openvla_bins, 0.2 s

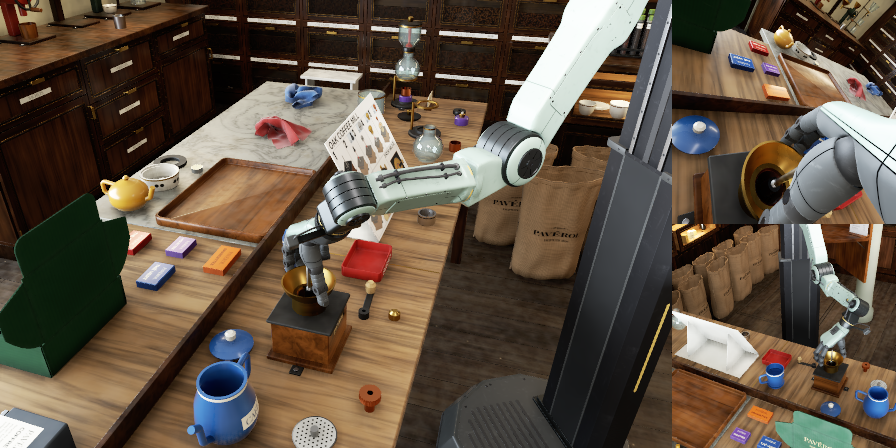R -54 107 1083, 1 86 52, -48 -45 75, 99, tips 19 -5 150, 31 113 150, 8 112 150, -13 49 73. Base. Camera 817, 0 -86 -52

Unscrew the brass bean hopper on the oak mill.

128 128 128 127 76 95 185 128 128 128 128 128 128 128 128 128 128 128 127 128 128 128
